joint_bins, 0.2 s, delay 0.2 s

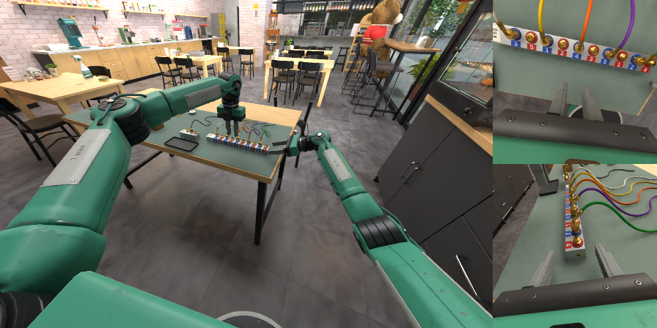R joints 60 3 -34 51 -90 68 -64, 790 70 39, 11 92 -38, 99 -12 0, 64. L joints 99 29 -95 59 -83 93 24, 762 257 107, 1 0 -100, -11 -99 0, 24. Torso joints 477. Camera 139 23 475, 74 20 -64, 26 -97 0

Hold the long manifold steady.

130 125 127 122 128 127 125 149 128 128 128 128 128 128 128 55 128
